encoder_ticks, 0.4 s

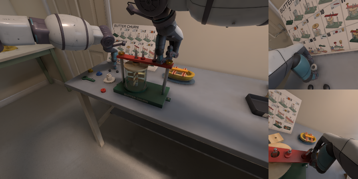R joints 151 14 -93 103 79 -103 109, 700 116 183, -1 -2 -100, 91 -42 0, 0, tips 27 50 131, 28 66 134, 9 55 80. L joints -26 120 55 88 69 -60 66, 875 512 21, 0 0 -100, -86 -51 0, 23, tips 22 -28 153, 22 -88 155, 9 -54 93. Torso joints 261. Base. Camera 261 40 372, 71 36 -61, 45 -89 0
3764,2204,993,3214,2944,875,3288,0,27,50,131,28,66,134,9,55,80,1751,3416,2673,3055,2836,1365,2800,23,22,-28,153,22,-88,155,9,-54,93,261,0,0,2048

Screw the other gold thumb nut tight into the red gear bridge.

3763,2206,993,3219,2943,877,3291,21,23,30,133,25,90,135,9,54,93,1750,3416,2673,3053,2837,1366,2799,24,22,-28,153,22,-89,155,9,-54,93,261,0,0,2048
